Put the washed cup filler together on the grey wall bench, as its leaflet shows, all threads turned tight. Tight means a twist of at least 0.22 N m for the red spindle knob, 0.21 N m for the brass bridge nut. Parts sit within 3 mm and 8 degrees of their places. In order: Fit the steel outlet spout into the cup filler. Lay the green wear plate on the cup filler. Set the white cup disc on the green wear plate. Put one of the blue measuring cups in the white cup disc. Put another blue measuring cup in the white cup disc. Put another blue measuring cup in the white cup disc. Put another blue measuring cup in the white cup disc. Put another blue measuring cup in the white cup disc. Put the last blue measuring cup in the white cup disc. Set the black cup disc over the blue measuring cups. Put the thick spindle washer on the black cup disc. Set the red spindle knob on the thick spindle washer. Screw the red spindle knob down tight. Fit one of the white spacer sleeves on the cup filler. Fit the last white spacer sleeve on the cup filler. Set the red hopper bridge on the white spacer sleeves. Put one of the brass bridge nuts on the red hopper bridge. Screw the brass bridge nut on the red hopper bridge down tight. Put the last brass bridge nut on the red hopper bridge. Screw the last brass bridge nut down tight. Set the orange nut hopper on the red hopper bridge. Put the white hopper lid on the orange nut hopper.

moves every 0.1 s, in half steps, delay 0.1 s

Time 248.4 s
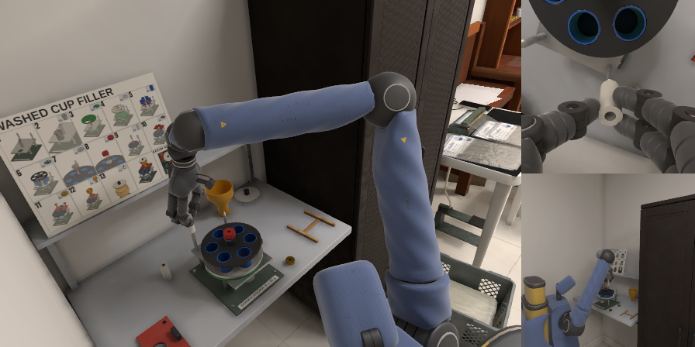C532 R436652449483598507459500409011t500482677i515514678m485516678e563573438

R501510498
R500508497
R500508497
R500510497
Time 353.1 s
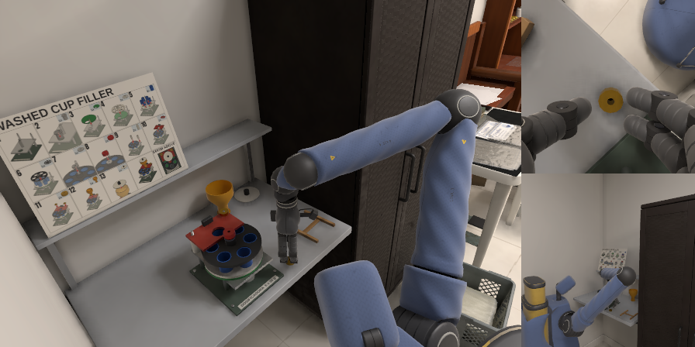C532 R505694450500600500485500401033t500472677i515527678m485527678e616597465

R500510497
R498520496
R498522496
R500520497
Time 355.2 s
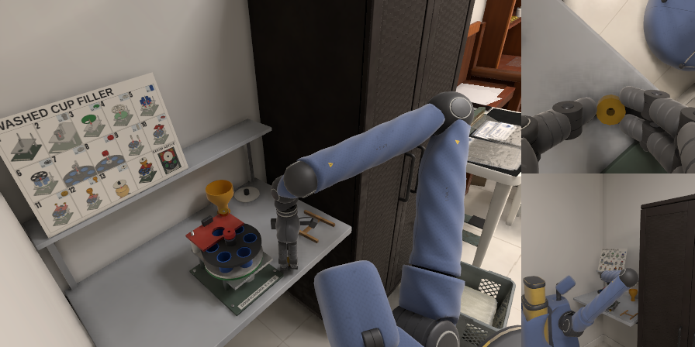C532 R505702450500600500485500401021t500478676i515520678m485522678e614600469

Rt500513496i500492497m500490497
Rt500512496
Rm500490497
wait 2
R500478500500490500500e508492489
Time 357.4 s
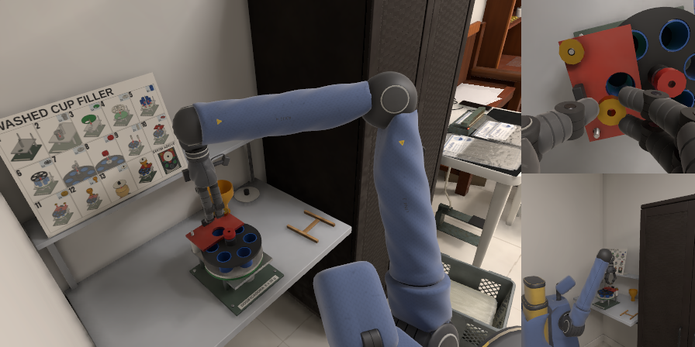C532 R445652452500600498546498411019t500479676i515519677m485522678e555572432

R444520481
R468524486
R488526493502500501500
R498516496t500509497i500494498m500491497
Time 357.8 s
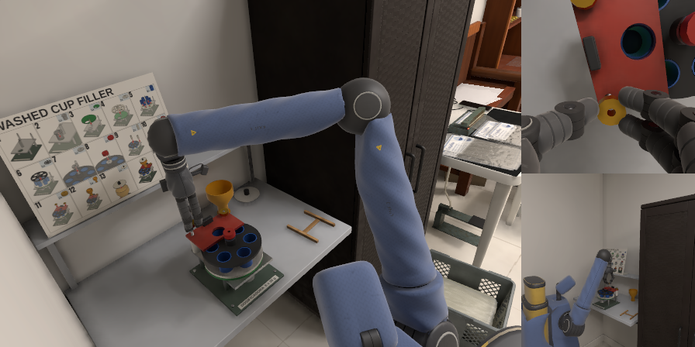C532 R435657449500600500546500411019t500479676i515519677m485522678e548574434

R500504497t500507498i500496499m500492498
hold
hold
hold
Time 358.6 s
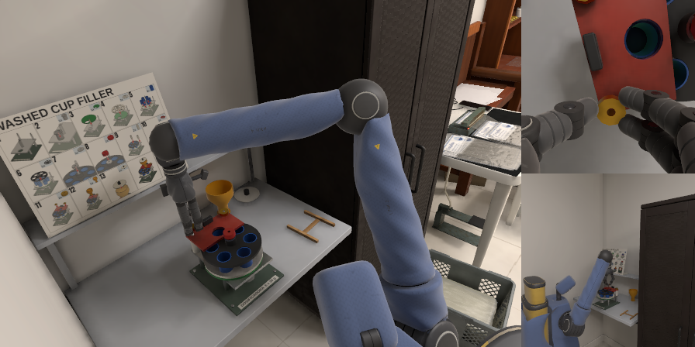C532 R435660450500600500546500411019t500479676i515520678m485522678e548575435

R498506496
R500508497
R500508497
R500508497499500502500
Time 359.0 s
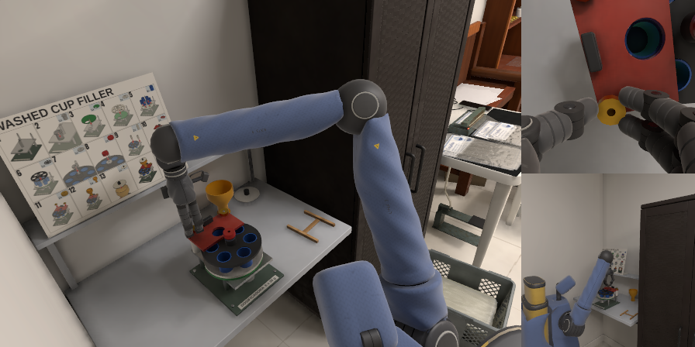C532 R435662450500600500546500411019t500479676i515520678m485522678e548576437

R500510497
R498508499t500508497i500495498m500492497
R500496497
Rt500508497i500494498m500491497
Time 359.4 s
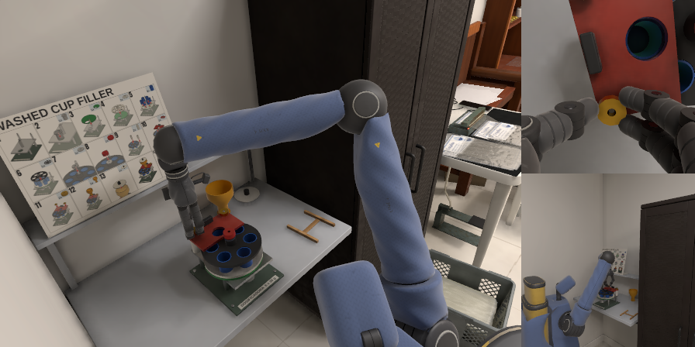C532 R435663450499600499546500411019t500479676i515520678m485522678e549577439

hold
hold
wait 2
R500498497501524498500t500509497i500493498m500490497
R500498497501550498500t500512495i500491497m500488496
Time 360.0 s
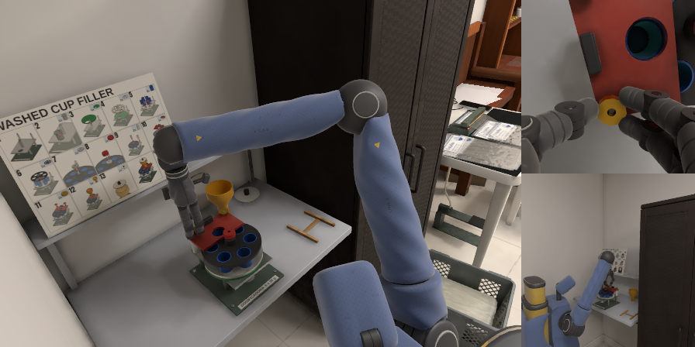C532 R435663450499600499539500408019t500479676i515519677m485522678e549577439

R500498497500574500500
R501498496500592500500t500515494i500489496m500486495e494522535
R501498496500598500500t500517493i500488495m500484494
R499498494500598500500t500518492i500487495m500483494
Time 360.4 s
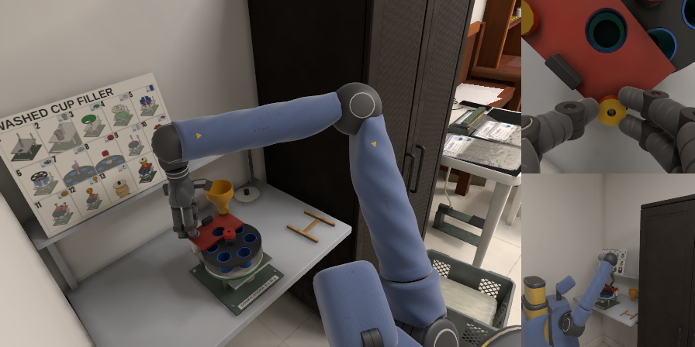C532 R435663450499600499476499403018t500480676i515519677m485522678e548581446

R499498494500596500500e490520530
R499496494501596498500
R499498494501594498500e491512516
R498498496500594500500e495506506
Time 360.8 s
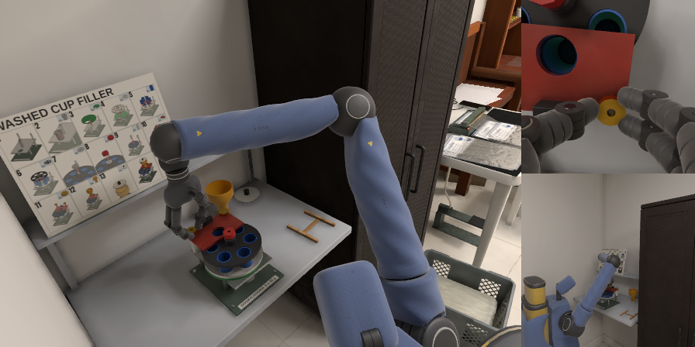C532 R436663449500600500418500443018t500480676i515518677m485521678e546585451

R498496496502592501500e497502500
R496496495502594501500e496500499
R496498495500594500500e496500499
R496498495500594500500e494500498
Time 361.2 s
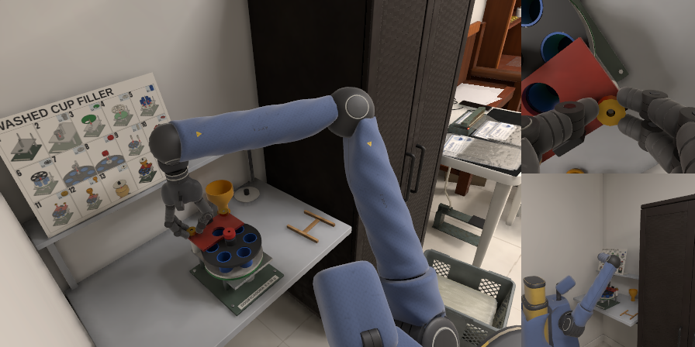C532 R435663448500600500400500510018t500479676i515518677m485521678e546584451

R495496496502592501500e494500498
R497498498502594501500e494500501
R497498498500586500500i500490496e496496495
R497496498500568500500e500488480
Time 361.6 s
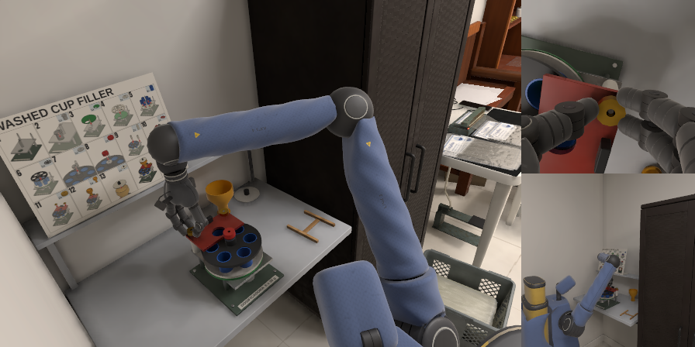C532 R435663448500600500429500570017t500479676i515518677m485521678e545584450

R497498498500546500500e505484474
R500498497500522500500
R500496497t500517493i500492497m500486495
Rt500518493i500490497m500484494
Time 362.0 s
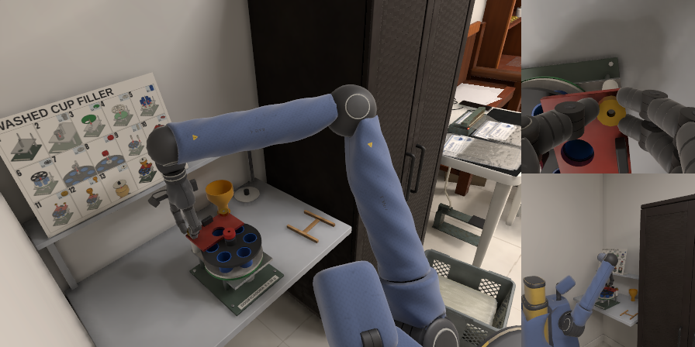C532 R435663448501600500446500584017t500479676i515518677m485521678e546581446

Rt500517493i500491497m500485494
R500498497502498501500t500510496i500495498m500491497
R500498497500494500500t500502500i500499500m500498500e503494492
R498494499500484500500t500499500i500501500m500501500e505484474
R501486498500466500500t500498500i500502500m500502500e509476462
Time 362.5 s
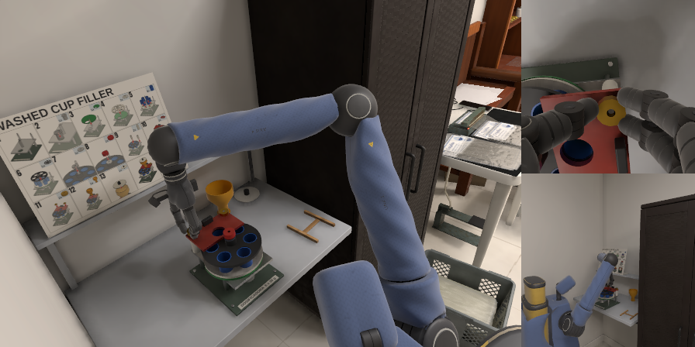C532 R435663448500600500443500582020t500478676i515519677m485522678e546579443

R501480498500448500500t500497499i500503499m500504499e509478462
R501486498500432500500i500504500m500504500e508482469
R500496500500422500500t500497500i500505500m500503500
R502498501500414500500t500497501i500504501
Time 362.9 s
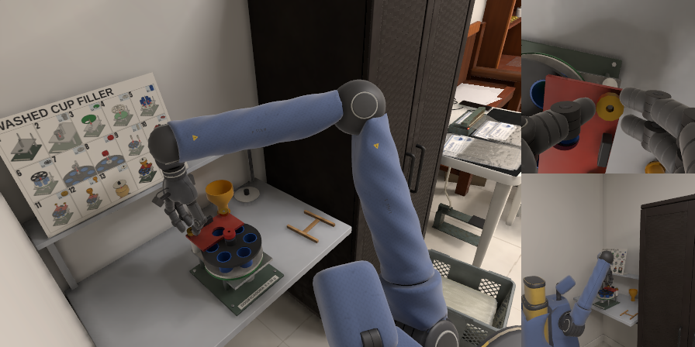C532 R435661448500600500413500550026t500475676i515522677m485525678e548575435

R500498500500404500500i500503501
R501498498498396499500i500502501
R501498498498392499500t500499500
R500498500500392500500i500501500e507482458
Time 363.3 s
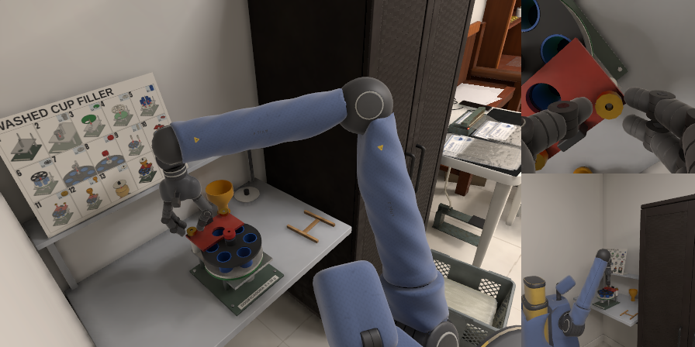C532 R435661449501600500402500478031t500473677i515525678m485526678e550571428

R500498500499390502500i500501500
R500496500499392502500e506484455
R499498502500388500500
R500498497500386500500
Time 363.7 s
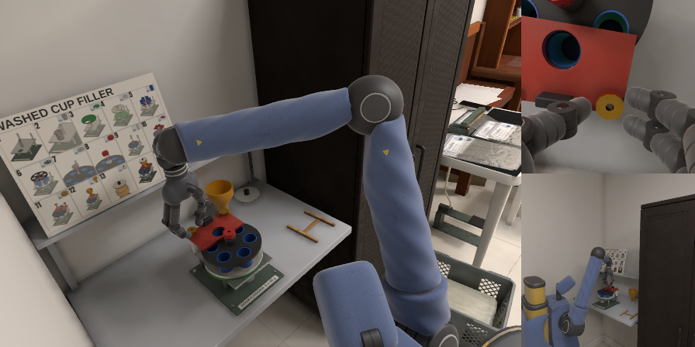C532 R435661449500600500451500413032t500472677i515526678m485526678e551567416

R498498499500386500500
R498498499499388502500e499488454
R497498498499386502500
R497496498499388502500
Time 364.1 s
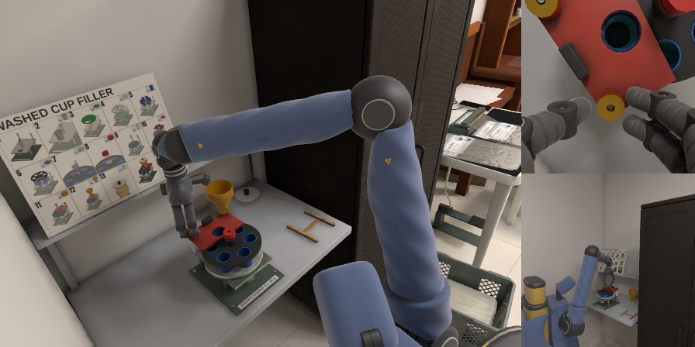C532 R435661449501600500536499407032t500472677i515526678m485526678e550565405

R498498499499394502500
R500498497500402500500e495496479
R498498496500406500500e498500493
R498498496499404502500e500500503
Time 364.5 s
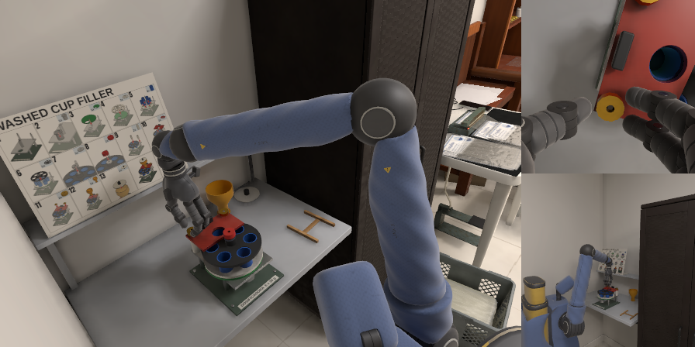C532 R434660449500600500592500461032t500472677i515526678m485526678e549564400

R498498496499406502500e499500504
R499496494500406500500e499500504
R499498494500404500500e498502503
R500498497500406500500e499502502
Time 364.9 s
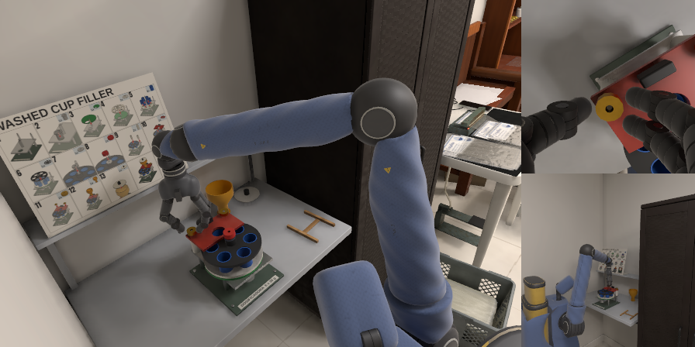C532 R434660449500600500595500532032t500472677i515526678m485526678e549564400

R500498497500404500500e499502502
R499498494500404500500e499500502
R499498494500404500500e499500502
R501498496500404500500e498500503
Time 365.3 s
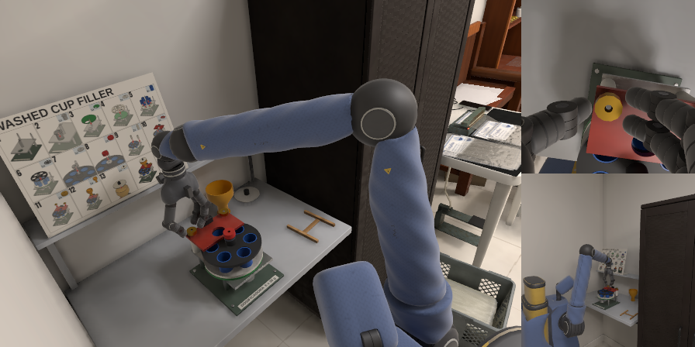C532 R434661449500600500549500587032t500472677i515526678m485526678e549564400

R501498496500406500500e498500503
R501498496500404500500e499500502
R502502497500404500500e498502503
R501510498498404499500e497502508
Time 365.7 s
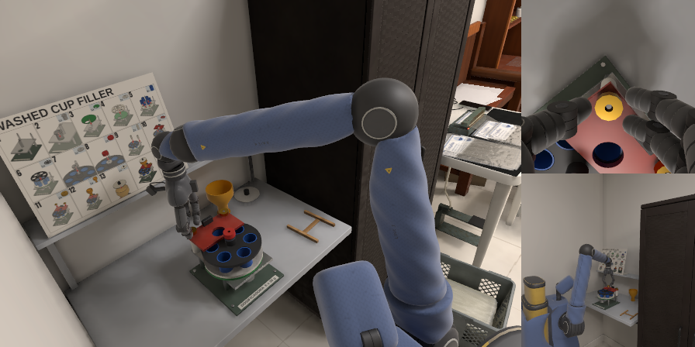C532 R434661448500600500478500598032t500472677i515526678m485526678e550563399

R501512498498420499500e494502508
R500508497500458500500e496502505
hold
hold
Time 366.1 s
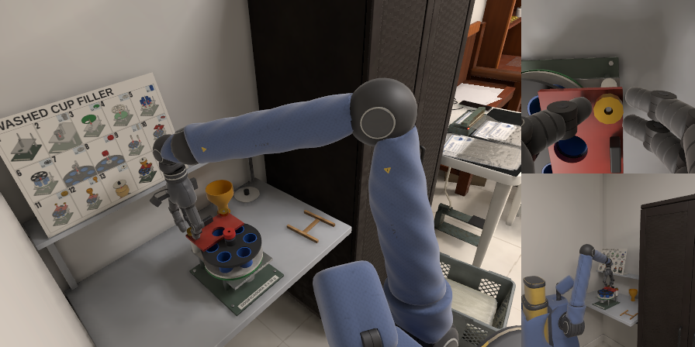C532 R434663448500600500437500578032t500472677i515526678m485526678e549564400

R500496497500500500500
R500498497500502500500t500505500i500495500m500496500
R500498497500506500500
R500498497500510500500t500505500i500495500
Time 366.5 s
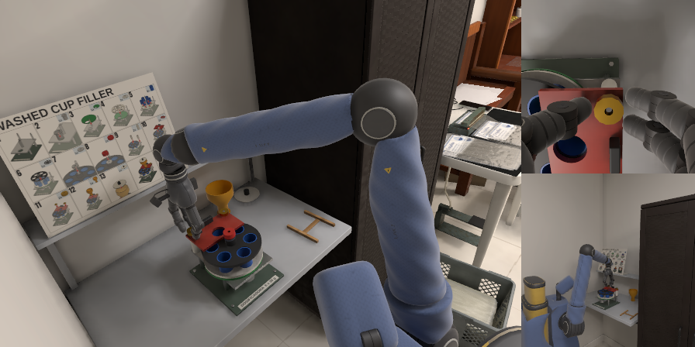C532 R434663448500600500438500578028t500474677i515524678m485525678e549564400

R500496497500518500500t500499500i500495500m500496500
R498498499502530501500t500499500i500495500m500496501e501504523
R497498498502548501500i500495500e503510550
R498498496500568500500i500495500m500495500e503514567
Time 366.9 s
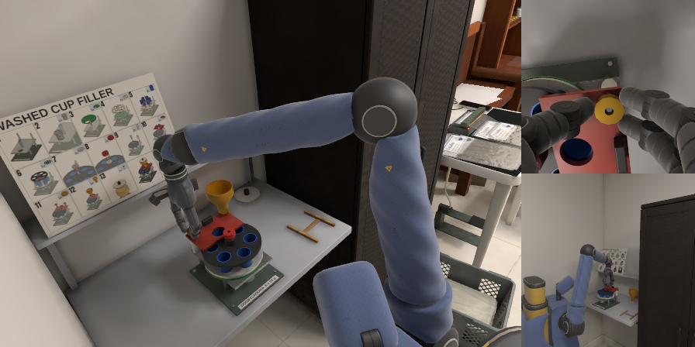C532 R434663448500600500454500589023t500474677i515519678m485521678e551565406

R498498499501592498500t500501500i500499500m500498500
R498498499501608498500t500508497i500496498m500494497
R498498496501612498500t500515495i500491496m500490496
R500498497500614500500t500521491i500486494m500484493
